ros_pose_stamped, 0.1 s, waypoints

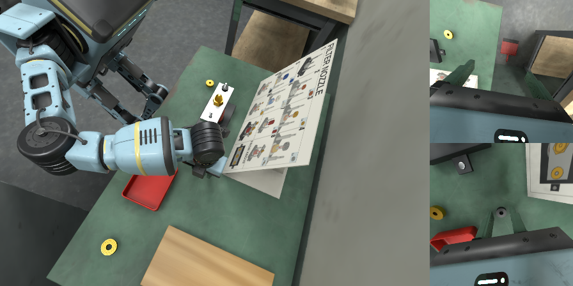R 611 -315 19, 0 0 -100, 100 5 0, 35. L 487 221 197, 0 0 -100, 0 100 0, 110. Base. Camera 674 -513 650, -10 43 -90, 90 43 10
right_pose: {position: {x: 0.6107, y: -0.3150, z: 0.0189}, orientation: {x: 0.689, y: 0.724, z: 0.001, w: 0.000}}
right_gripper: {position: 0.0348}
left_pose: {position: {x: 0.4873, y: 0.2207, z: 0.1967}, orientation: {x: -0.001, y: 1.000, z: 0.000, w: 0.000}}
left_gripper: {position: 0.1100}
base: {forward: 0.0000, left: 0.0000, turn_left: 0.000}

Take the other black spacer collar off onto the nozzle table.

right_pose: {position: {x: 0.6080, y: -0.3039, z: 0.0712}, orientation: {x: 0.692, y: 0.722, z: 0.002, w: 0.002}}
right_gripper: {position: 0.0378}
left_pose: {position: {x: 0.4872, y: 0.2208, z: 0.1968}, orientation: {x: -0.001, y: 1.000, z: 0.000, w: 0.000}}
base: {forward: -0.0007, left: -0.0001, turn_left: 0.000}
